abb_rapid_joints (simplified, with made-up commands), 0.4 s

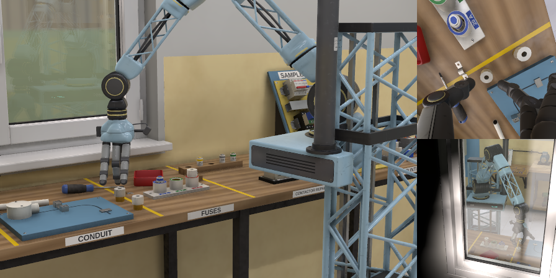R joints -26 38 14 106 -14 38 -88, 572 393 85, 0 0 -100, -74 68 0, 48, tips 0 -37 176, 30 125 157, 0 34 178, -30 122 159. Torso joints 471. Camera -1004 1473 547, 72 -67 -18, -68 -73 0
MoveAbsJ [-26.4,37.9,14.4,105.9,-14.3,38.2,-88.1], v10, fine, tool0;
g_MoveTo 47.7;
Set_thumb [0.0,-36.7,175.7];
Set_index [30.3,124.7,156.8];
Set_middle [0.0,34.3,178.3];
Set_ring [-30.3,122.4,159.1];
Set_torso [471.5];

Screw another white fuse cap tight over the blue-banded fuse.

MoveAbsJ [-26.8,39.4,14.0,105.9,-14.9,36.8,-87.6], v50, fine, tool0;
g_MoveTo 43.1;
Set_thumb [0.0,-35.3,175.7];
Set_index [30.3,125.7,156.8];
Set_middle [0.0,32.8,178.3];
Set_ring [-30.3,125.1,156.5];
